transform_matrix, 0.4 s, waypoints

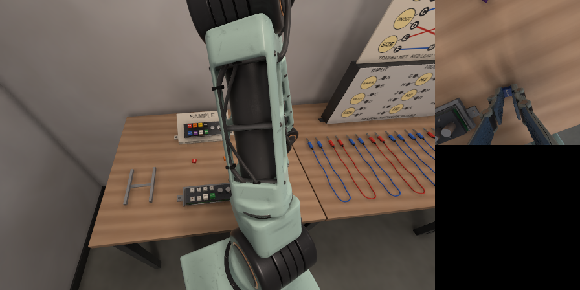R 260 -163 25, 0 1 -100, -39 -92 0, 17. Base. Camera -8 109 665, 61 -22 -77, -34 -94 0
matrix: 0.920 -0.391 -0.001 0.260 -0.391 -0.920 0.006 -0.163 -0.004 -0.005 -1.000 0.025; gripper: 0.017
base: 0.000 0.000 0.000

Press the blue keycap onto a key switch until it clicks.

matrix: 0.925 -0.379 -0.001 0.261 -0.379 -0.925 0.006 -0.161 -0.004 -0.005 -1.000 0.031; gripper: 0.009
